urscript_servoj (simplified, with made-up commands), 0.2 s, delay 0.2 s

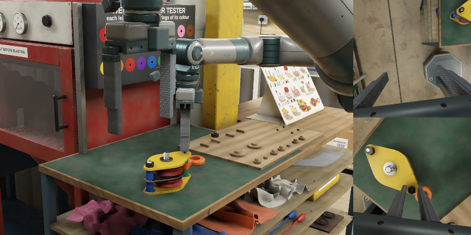R joints 86 14 -87 94 -93 92 -132, 587 22 97, 0 1 -100, 53 -85 -1, 29. L joints -10 116 23 126 118 -85 42, 408 418 282, 0 0 -100, 0 -100 0, 128. Torso joints 734. Base. Camera -68 985 474, 56 -79 -25, -81 -58 2
right: servoj([1.5097, 0.2359, -1.5167, 1.6359, -1.6258, 1.6050, -2.3031])
right: rq_move(197)
left: servoj([-0.1725, 2.0222, 0.4066, 2.1916, 2.0512, -1.4761, 0.7305])
left: rq_move(0)
set_torso([0.734])
set_base([0.000, 0.000, 0.0000])

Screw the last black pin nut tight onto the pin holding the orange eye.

right: servoj([1.5126, 0.2315, -1.5208, 1.6351, -1.6294, 1.6078, -2.3309])
right: rq_move(237)
set_base([0.000, 0.000, 0.0001])
